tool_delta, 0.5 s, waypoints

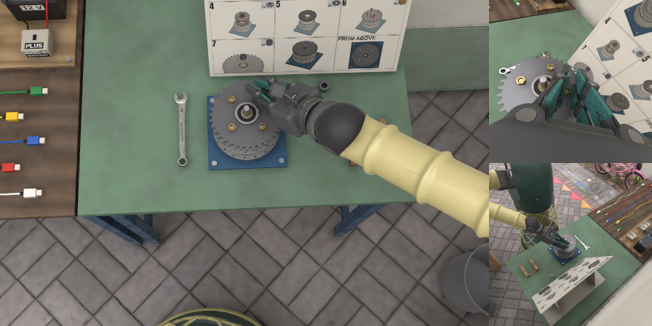R 31 967 402, -55 63 55, 70 0 71, 12. Camera 1115, 0 97 26, 100 0 0

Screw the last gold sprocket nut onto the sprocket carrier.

R497499502476498520488
